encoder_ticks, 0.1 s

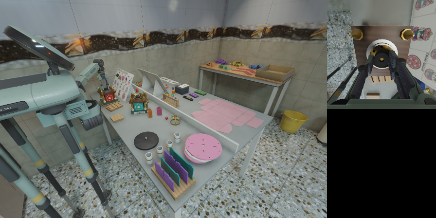R joints -95 105 78 56 83 109 -54, 483 576 164, 0 0 -100, 100 0 0, 35. Torso joints 572. Base. Camera 178 -843 663, 50 70 -51, 80 -61 -4
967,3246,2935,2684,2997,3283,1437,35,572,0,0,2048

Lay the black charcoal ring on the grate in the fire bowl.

962,3260,2965,2688,2968,3264,1437,31,572,0,0,2048
